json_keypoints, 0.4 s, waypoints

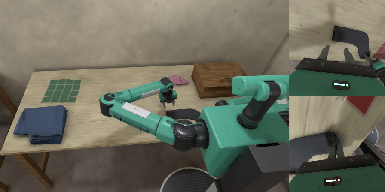R 359 -102 24, 5 3 -100, -82 -58 -5, 5. L 469 195 140, 1 -21 -98, 5 -98 21, 50. Base. Camera -359 505 1169, 67 -11 -74, -13 -99 3
{"right": {"points": [353.1, -104.7, 143.5, 368.8, -94.4, 24.3, 348.2, -108.9, 23.0]}, "left": {"points": [468.1, 220.9, 257.7, 470.8, 161.1, 147.9, 467.3, 229.8, 133.0]}, "base": [0.0, 0.0, 0.000]}

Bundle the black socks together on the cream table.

{"right": {"points": [381.5, -82.8, 174.1, 385.0, -81.7, 53.6, 365.4, -95.5, 55.3]}, "left": {"points": [467.6, 221.1, 258.0, 470.4, 161.2, 148.2, 466.9, 229.9, 133.2]}}
